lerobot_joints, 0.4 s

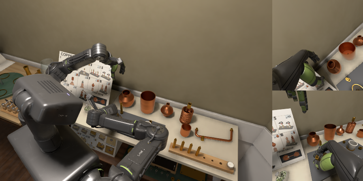R joints 79 -5 -95 111 -155 93 -34, 381 200 111, 20 61 -77, 95 -30 1, 5, tips 15 35 124, 24 53 125, 6 58 125, -10 43 56, -22 42 51. L joints 87 48 -57 107 62 -103 57, 517 242 267, 0 0 -100, -98 -19 0, 58, tips 15 -10 124, 23 -83 126, 6 -83 125, -10 -40 66, -21 -39 60. Torso joints 417. Base. Camera -34 -410 909, 55 51 -67, 68 -73 1
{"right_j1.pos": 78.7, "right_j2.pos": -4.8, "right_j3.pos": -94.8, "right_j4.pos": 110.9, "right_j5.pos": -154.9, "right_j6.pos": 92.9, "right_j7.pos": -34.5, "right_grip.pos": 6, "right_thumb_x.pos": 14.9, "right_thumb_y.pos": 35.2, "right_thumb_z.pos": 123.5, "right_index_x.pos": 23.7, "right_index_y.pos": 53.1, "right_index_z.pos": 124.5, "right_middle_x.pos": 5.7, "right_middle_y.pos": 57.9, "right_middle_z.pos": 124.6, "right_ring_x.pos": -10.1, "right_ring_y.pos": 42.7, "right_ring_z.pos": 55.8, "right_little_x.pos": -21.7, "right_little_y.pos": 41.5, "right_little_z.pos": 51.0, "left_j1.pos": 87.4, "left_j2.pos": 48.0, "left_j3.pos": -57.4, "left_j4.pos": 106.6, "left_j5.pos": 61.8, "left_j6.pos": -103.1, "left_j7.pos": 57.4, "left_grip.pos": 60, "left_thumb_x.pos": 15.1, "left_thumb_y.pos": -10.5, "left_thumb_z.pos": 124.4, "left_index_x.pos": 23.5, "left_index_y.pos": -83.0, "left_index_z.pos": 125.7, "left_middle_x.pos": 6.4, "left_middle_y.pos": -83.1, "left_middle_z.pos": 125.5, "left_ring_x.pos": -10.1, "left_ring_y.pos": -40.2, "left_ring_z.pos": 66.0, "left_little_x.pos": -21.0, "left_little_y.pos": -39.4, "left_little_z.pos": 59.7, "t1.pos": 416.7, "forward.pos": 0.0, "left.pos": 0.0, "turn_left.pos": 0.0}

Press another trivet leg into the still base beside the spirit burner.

{"right_j1.pos": 78.2, "right_j2.pos": -4.9, "right_j3.pos": -95.9, "right_j4.pos": 110.3, "right_j5.pos": -155.5, "right_j6.pos": 92.5, "right_j7.pos": -34.3, "right_grip.pos": 0, "right_thumb_x.pos": 14.1, "right_thumb_y.pos": 46.0, "right_thumb_z.pos": 119.8, "right_index_x.pos": 23.0, "right_index_y.pos": 50.1, "right_index_z.pos": 123.4, "right_middle_x.pos": 5.5, "right_middle_y.pos": 50.1, "right_middle_z.pos": 120.9, "right_ring_x.pos": -10.7, "right_ring_y.pos": 42.3, "right_ring_z.pos": 56.3, "right_little_x.pos": -21.2, "right_little_y.pos": 41.5, "right_little_z.pos": 51.0, "left_j1.pos": 87.4, "left_j2.pos": 48.0, "left_j3.pos": -57.4, "left_j4.pos": 106.6, "left_j5.pos": 61.8, "left_j6.pos": -103.1, "left_j7.pos": 57.4, "left_grip.pos": 60, "left_thumb_x.pos": 15.2, "left_thumb_y.pos": -10.5, "left_thumb_z.pos": 124.4, "left_index_x.pos": 23.5, "left_index_y.pos": -83.1, "left_index_z.pos": 125.7, "left_middle_x.pos": 6.4, "left_middle_y.pos": -83.7, "left_middle_z.pos": 125.5, "left_ring_x.pos": -10.2, "left_ring_y.pos": -40.3, "left_ring_z.pos": 65.2, "left_little_x.pos": -20.7, "left_little_y.pos": -39.4, "left_little_z.pos": 59.9, "t1.pos": 416.8, "forward.pos": 0.0, "left.pos": 0.0, "turn_left.pos": 0.0}
